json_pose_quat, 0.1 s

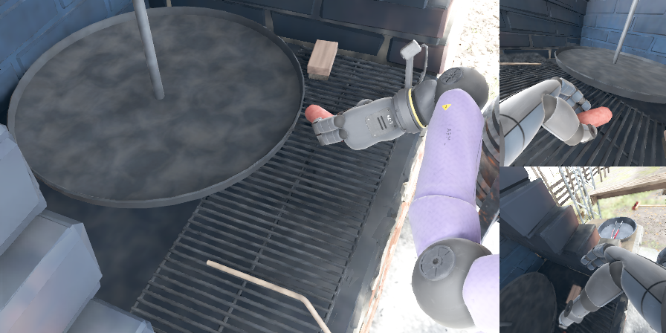R 475 -264 1124, 73 41 -54, 26 -91 -33, 83, tips 17 -11 104, 26 92 107, 7 92 107. L 540 -80 880, 64 -37 -67, -50 -87 0, 26, tips 17 -15 105, 26 -57 107, 7 -57 107. Camera 373 527 1477, 31 -59 -74, -91 -42 -5
{"right": {"position": [0.475, -0.264, 1.124], "rotation": [0.211, -0.877, -0.047, -0.430], "gripper": 0.083, "thumb": [0.017, -0.011, 0.104], "index": [0.026, 0.092, 0.107], "middle": [0.007, 0.092, 0.107]}, "left": {"position": [0.540, -0.080, 0.880], "rotation": [0.105, 0.883, -0.236, 0.392], "gripper": 0.026, "thumb": [0.017, -0.015, 0.105], "index": [0.026, -0.057, 0.107], "middle": [0.007, -0.057, 0.107]}}

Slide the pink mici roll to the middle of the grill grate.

{"right": {"rotation": [0.210, -0.876, -0.048, -0.431]}, "left": {"gripper": 0.010, "thumb": [0.017, -0.021, 0.105], "index": [0.026, -0.053, 0.106], "middle": [0.007, -0.055, 0.106]}}
